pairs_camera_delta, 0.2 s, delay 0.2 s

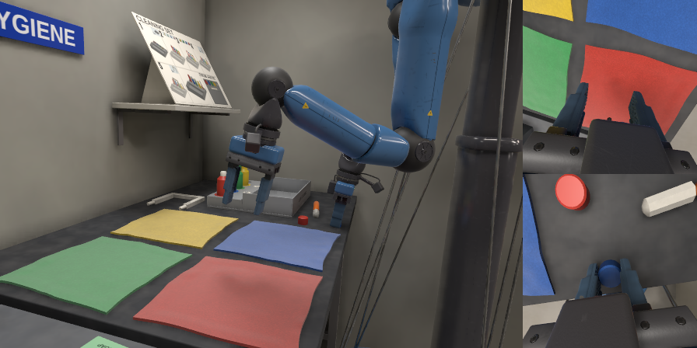R 220 139 1029, -20 96 21, 31 -15 94, 28. L -35 55 683, -24 94 22, 92 30 -25, 56. Base. Camera 312, 4 -99 -17

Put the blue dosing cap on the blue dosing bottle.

R: position x=-3 y=-32 z=-3 rotation rx=+0.0 ry=+0.0 rz=+0.1 grip=-28 | L: position x=+0 y=+0 z=+0 | base forward=+0 left=+0 turn_left=+0.0
